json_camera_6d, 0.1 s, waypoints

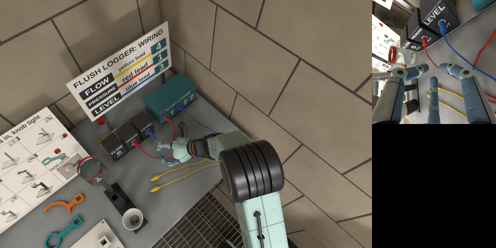R -95 110 975, -77 16 61, 60 49 63, 26, tips 0 -21 146, 18 10 146, -18 10 146. Base. Camera 995, -1 -48 -88
{"arm": {"position": [-0.095, 0.110, 0.975], "rotation": [0.203, -0.855, 0.477, 0.602, 0.493, 0.628], "gripper": 0.026, "thumb": [0.000, -0.021, 0.146], "index": [0.018, 0.010, 0.146], "middle": [-0.018, 0.010, 0.146]}, "base": [0.000, 0.000, 0.000]}

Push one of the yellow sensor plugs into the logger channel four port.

{"arm": {"position": [-0.090, 0.139, 0.967], "rotation": [-0.168, -0.866, 0.472, 0.620, 0.279, 0.733], "gripper": 0.026, "thumb": [0.000, -0.021, 0.146], "index": [0.019, 0.010, 0.146], "middle": [-0.018, 0.010, 0.146]}, "base": [0.000, 0.000, 0.000]}
